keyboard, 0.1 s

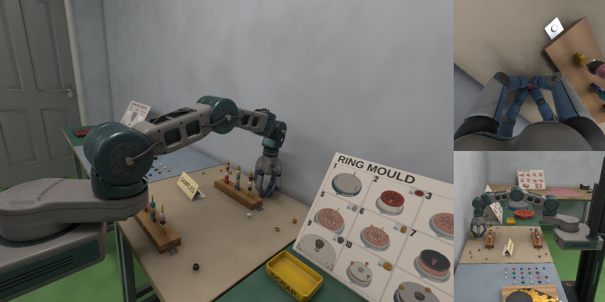R 184 423 794, 0 100 0, -72 0 70, 13, tips 0 -16 157, 16 0 157, 0 16 157, -16 0 157. Base. Camera 442, 2 31 95, 100 -7 0

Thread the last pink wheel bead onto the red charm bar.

> d9 s10 ring -1 0 0
